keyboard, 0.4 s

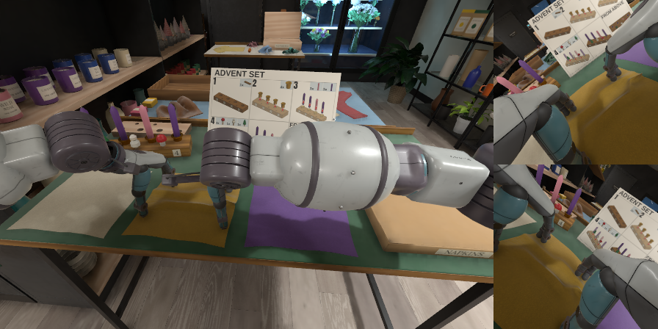R -62 426 395, 0 100 0, -7 0 100, 100, tips 21 -2 153, 30 118 155, 6 118 154. L -244 424 426, 0 100 -3, -27 -3 -96, 100, tips 21 2 153, 30 -118 155, 6 -118 154. Base. Head 4 37. Camera 446, 0 60 80, 100 0 0

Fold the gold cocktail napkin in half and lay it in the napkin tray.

R> x12 thumb 0 9 1 index 0 -7 1 middle 0 -5 0 L> x7 thumb 1 -4 0 index 0 3 0 middle 0 5 0
